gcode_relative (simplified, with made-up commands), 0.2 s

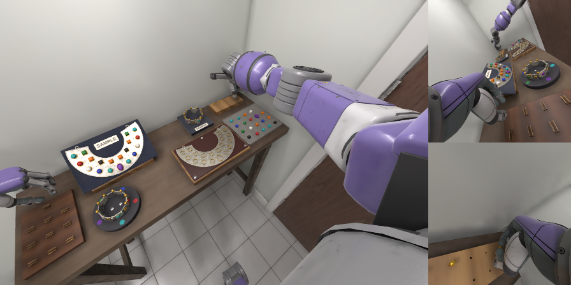R 644 -497 25, -10 -10 -99, 70 -71 0, 0, tips 17 34 106, 19 55 108, 6 43 74, -10 40 66. L 538 245 74, 7 -19 -98, -31 93 -20, 16, tips 15 -31 124, 24 -61 125, 6 -62 125, -10 -40 66. Base. Head -34 52. Camera 149 -42 507, 51 -34 -79, -56 -83 0

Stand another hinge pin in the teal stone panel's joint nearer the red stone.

T1 G91 G1 X0.5 Y0.6 Z2.0
T1 M100 (thumb) 0.1 2.0 -0.3
T1 M100 (index) 0.2 -2.2 -0.6
T1 M100 (middle) 0.0 0.0 -2.0
T1 M100 (ring) 0.0 0.0 -2.0
T2 G91 G1 X0.0 Y0.0 Z0.0 A0.0 B0.0 C0.0 S15.6
